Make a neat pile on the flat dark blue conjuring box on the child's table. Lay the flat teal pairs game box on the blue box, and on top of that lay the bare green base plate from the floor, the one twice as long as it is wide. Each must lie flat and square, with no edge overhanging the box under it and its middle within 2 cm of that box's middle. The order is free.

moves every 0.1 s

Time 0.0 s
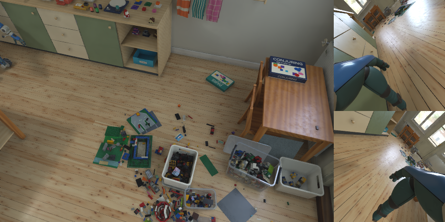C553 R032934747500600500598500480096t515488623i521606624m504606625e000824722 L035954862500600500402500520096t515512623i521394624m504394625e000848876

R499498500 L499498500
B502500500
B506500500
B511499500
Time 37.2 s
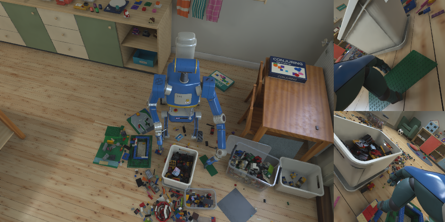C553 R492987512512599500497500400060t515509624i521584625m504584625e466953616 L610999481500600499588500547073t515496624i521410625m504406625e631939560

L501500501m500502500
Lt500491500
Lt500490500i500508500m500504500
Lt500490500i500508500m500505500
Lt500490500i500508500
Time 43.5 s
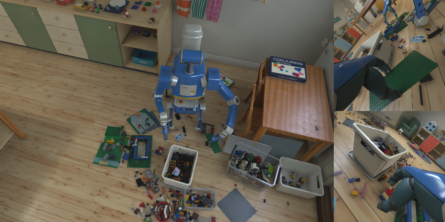C553 R504987543512599500495500400060t515509624i521584625m504584625e480953647 L621988526500600501594500535062t514490624i521414625m504411625e670929608

B441497506
B436496507
B433496507
B433496507
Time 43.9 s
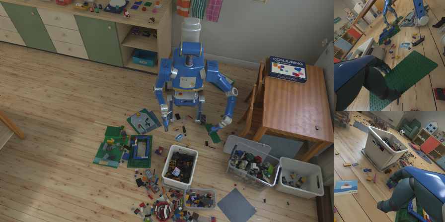C553 R506987569512599500497500400060t515509624i521584625m504584625e480953673 L623988555500600501593500537062t514490624i521414625m504411625e670929637

B436497507
B440497507
B445497506
B453497505
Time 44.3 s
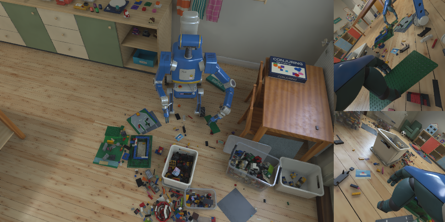C553 R508987594512599500499500400060t515509624i521584625m504584625e479953697 L625988582500600500592500538062t514490624i521414625m504411625e670929666

B462497504
B474498503
B485499502
B493501501
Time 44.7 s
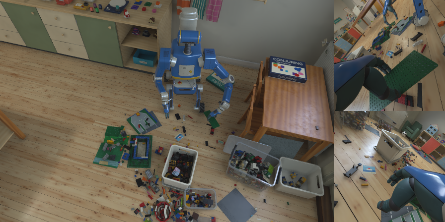C553 R508987606512599500500500400060t515509624i521584625m504584625e479953709 L625988595500600500592500539062t514490624i521414625m504411625e670929679

B491505503
B482511507
B469517511
B459521514
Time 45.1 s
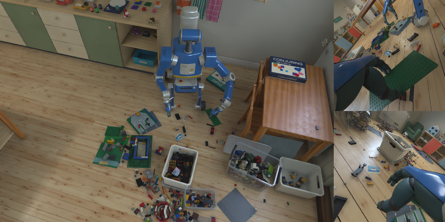C553 R514987613512599501502500400060t515509624i521584625m504584625e483953715 L632988604500600501591499541062t514490624i521414625m504411625e675929689

B452524516
B447527518
B443529520
B444529519
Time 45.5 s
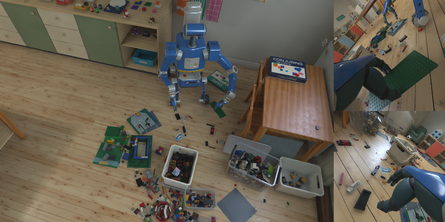C553 R531987633512599501507500400060t515509624i521584625m504584625e494953734 L649988631500600500589500546062t514490624i521414625m504411625e687929718

B446527518
B452524517
B460520514
B470516511
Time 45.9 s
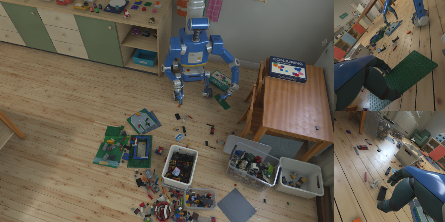C553 R546987653512599501512500401060t515509624i521584625m504584625e504953752 L663988657500600500586500550062t514490624i521414625m504411625e697929746

B481510507
B492504503
hold
hold
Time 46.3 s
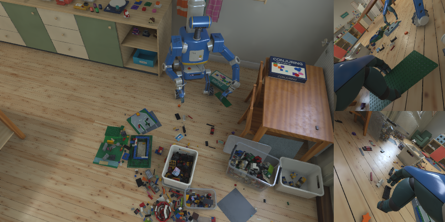C553 R549987658512599502513500401060t515509624i521584625m504584625e506953756 L666988663500600500586500551062t514490624i521414625m504411625e700929752

hold
hold
hold
L496498501500502500500
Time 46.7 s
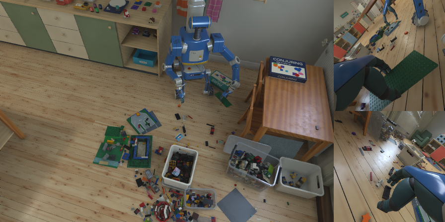C553 R549987658512599502513500401060t515509624i521584625m504584625e506953756 L666988663500600501586500551062t514490624i521414625m504411625e700929752

L491498501500505500500
L485499502500509500500
L479499503500512500500
L474499503500515500500
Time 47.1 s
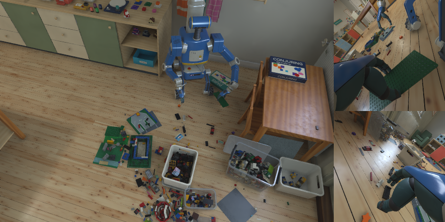C553 R549987658512599502513500401060t515509624i521584625m504584625e506953756 L659989664500600501592500538062t514490624i521414625m504411625e699930750

L470498503500517500500
L469499504500518500500
L469499504500518500500
L469499504500518500500
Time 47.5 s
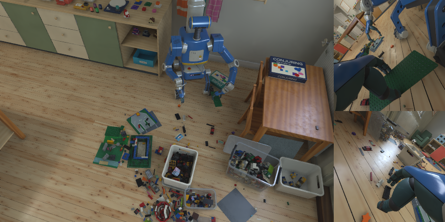C553 R549987658512599502513500401060t515509624i521584625m504584625e506953756 L646989666500600501599500512062t514490624i521414625m504411625e695931742

L468499504500519500500
L468499504500518500500
L468499504500518500500
L468499504500518500500
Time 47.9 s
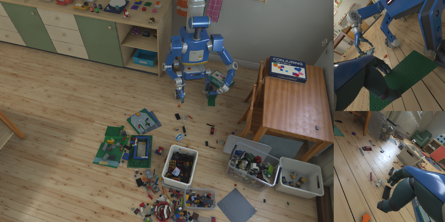C553 R549987658512599502513500401060t515509624i521584625m504584625e506953756 L632989667500600500599500485062t514490624i521414625m504411625e690933734

L468499504500519500500
L469499504500518501500
L468498504500518501500
L468498504500518500500
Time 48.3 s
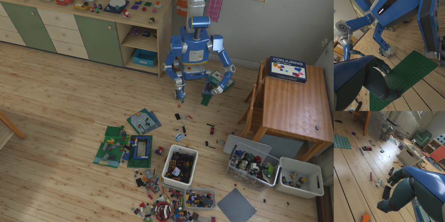C553 R549987658512599502513500401060t515509624i521584625m504584625e506953756 L620989669500600500592501462062t514490624i521414625m504411625e683934725

L469499504500518500500
L473499503500516500500
L476499503499514500500
L483499502499510500500
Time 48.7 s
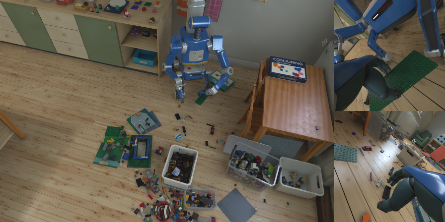C553 R549987658512599502513500401060t515509624i521584625m504584625e506953756 L608989670500600500581500441062t514490624i521414625m504411625e675934716

L489499502500506500500
L495498501500503500500
hold
hold
L500499500
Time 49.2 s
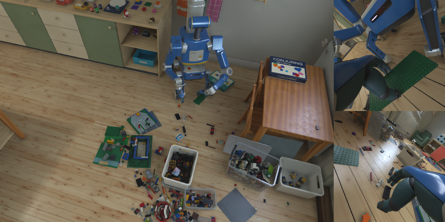C553 R549987658512599502513500401060t515509624i521584625m504584625e506953756 L605989670500600500577500436062t514490624i521414625m504411625e672934714

B501500501
B506502511
B514506528
B522511544
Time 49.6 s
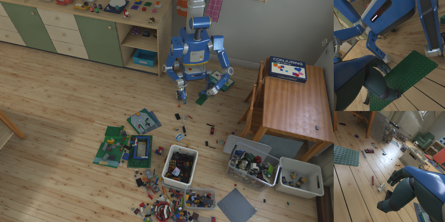C553 R557987653512599502519500402060t515509624i521584625m504584625e508953751 L613989668500600500580500440062t514490624i521414625m504411625e676934715

B526513552
B526513551
B520509540
B511505522
